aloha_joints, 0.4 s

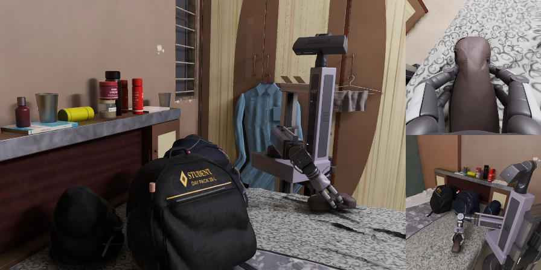R joints -58 5 13 40 -93 -3, 172 497 53, -57 30 -77, 46 89 0, 43, tips 18 -30 146, 18 30 146, -18 29 146, -18 -32 146. Torso joints 381. Camera 1339 1399 583, -48 -86 -18, -88 48 2
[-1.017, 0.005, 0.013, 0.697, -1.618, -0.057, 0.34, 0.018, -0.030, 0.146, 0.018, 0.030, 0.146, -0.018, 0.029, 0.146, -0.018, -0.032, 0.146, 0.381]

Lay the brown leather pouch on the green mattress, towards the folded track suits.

[-1.018, 0.006, 0.013, 0.698, -1.619, -0.056, 0.23, 0.018, -0.022, 0.145, 0.018, 0.020, 0.144, -0.018, 0.021, 0.144, -0.018, -0.025, 0.145, 0.370]
